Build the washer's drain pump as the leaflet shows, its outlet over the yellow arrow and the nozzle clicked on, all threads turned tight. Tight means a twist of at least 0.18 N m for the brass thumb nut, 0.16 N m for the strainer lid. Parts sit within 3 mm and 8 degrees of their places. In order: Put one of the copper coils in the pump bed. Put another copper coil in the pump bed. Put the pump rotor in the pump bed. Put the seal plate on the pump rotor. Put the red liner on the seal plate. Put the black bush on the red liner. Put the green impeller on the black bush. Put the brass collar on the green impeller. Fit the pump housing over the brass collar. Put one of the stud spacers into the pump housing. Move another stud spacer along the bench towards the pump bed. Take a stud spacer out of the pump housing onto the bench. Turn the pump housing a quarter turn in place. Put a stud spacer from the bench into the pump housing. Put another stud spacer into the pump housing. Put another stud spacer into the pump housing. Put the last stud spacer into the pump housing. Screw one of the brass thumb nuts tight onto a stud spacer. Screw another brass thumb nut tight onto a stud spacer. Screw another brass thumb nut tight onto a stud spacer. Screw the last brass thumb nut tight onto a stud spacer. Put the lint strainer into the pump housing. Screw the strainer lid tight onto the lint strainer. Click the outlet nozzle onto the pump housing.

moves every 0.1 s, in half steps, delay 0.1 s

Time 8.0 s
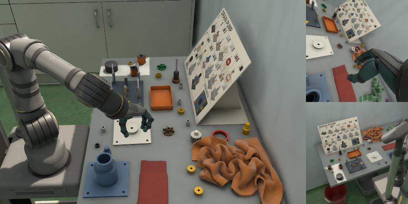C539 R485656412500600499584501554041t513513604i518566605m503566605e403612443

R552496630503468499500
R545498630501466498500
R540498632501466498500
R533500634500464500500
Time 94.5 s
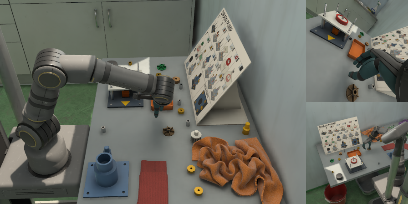C539 R500686467484599503522501598024t513521605i518557605m503558605e430617428

R475498628504492517500
R477496629504490517500
R477498629504490517500
R475498628505490515500
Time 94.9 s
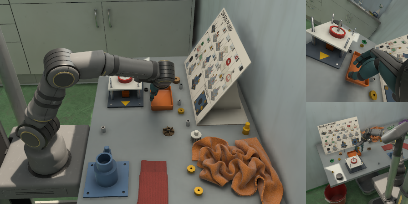C539 R495685489474596504517501599024t513521605i518557605m503558605e436619431

R476500620503492514500
R479504608504494512500
R485512582502496512500
R490518556503496510500
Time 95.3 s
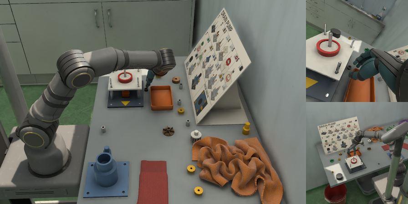C539 R491686509466594504512500599024t513521605i518557605m503558605e443623437

R494518530
R497516512
R499512502
hold
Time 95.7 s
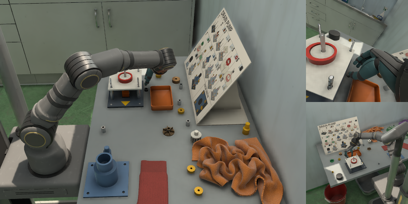C539 R490689515463593504510500599024t513521605i518557605m503558605e447627440

R501504498
hold
hold
hold
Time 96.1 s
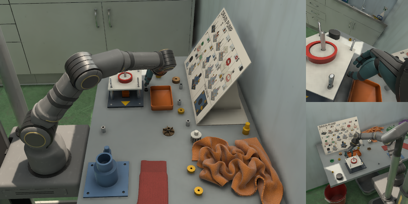C539 R490690515463593504510500599024t513521605i518557605m503558605e448627440

R501500498500500496500
R499502497499500491500
R499506497499500487500
R498508495498500482500
R498510495497500480500
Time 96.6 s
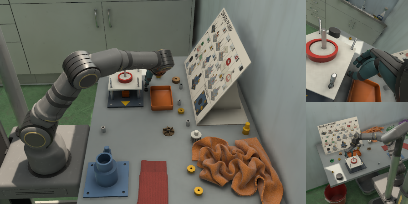C539 R490691515468595503510500599024t513521605i518557605m503558605e446626440

R497512497498500478500
R497516497498500482500
R499518497499500487500
R499522497
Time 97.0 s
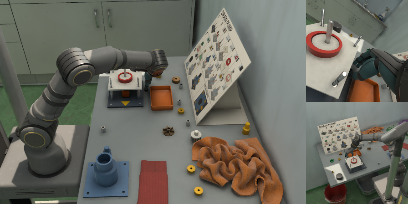C539 R490693514479598502511500599024t513521605i518557605m503558605e443623440

R501524498
R501524498
R501520498
hold
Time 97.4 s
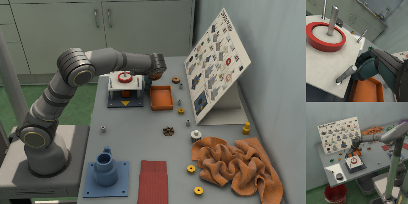C539 R490697514481598502511500599024t513521605i518557605m503558605e443623440

R498506499
hold
Rt500503500i500497500m500497500
Rt500505500i500495500m500496500
Rt500505500i500495500
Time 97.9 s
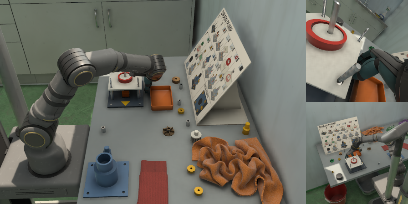C539 R490698514481598502511500599023t513522605i518557605m503557605e443624440

Rt500505500i500495500m500496501
R501502496t500505500i500496500m500496501
Rt500501500i500499500m500496501
Rt500503499i500497499m500501500
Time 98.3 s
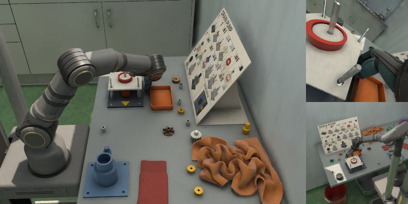C539 R490698514481598502510500599013t513527605i518552606m503553605e443624440

Rt501507498i499494498m500501500
Rt501511496i499492497m500500499
Rt501512496i499492497m500498499
R501502498
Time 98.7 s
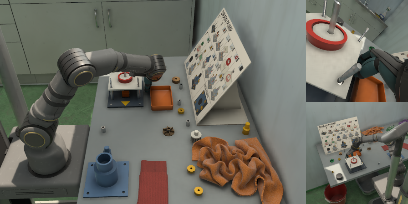C539 R490698514481598502510500599011t513528604i518551605m503552604e443624440

Rt502509497i500491497
hold
Ri500490497m500500501
hold
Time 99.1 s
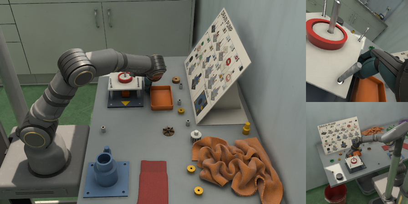C539 R490698514481598502511500599009t512529604i518551605m503550604e444624440

hold
R501494498
R501486498
R501478498
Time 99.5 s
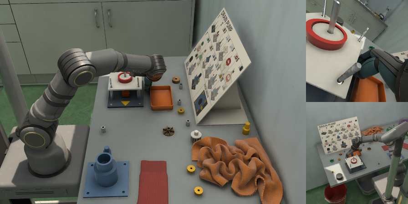C539 R490698514481598502510500599009t512529604i519551606m503550604e444624440

R501470498t502506499i499493498
R503460499t502503499i499495498m500501500
R503450499
R503444499t502504499
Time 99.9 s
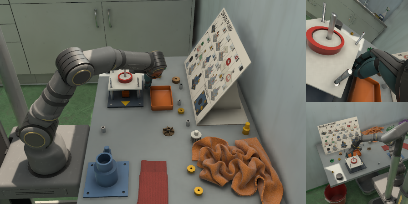C539 R490694514481598502511500599010t512528604i518551606m503551605e442623440

R503442499m500501500
R503452499
R503464499
R503478499
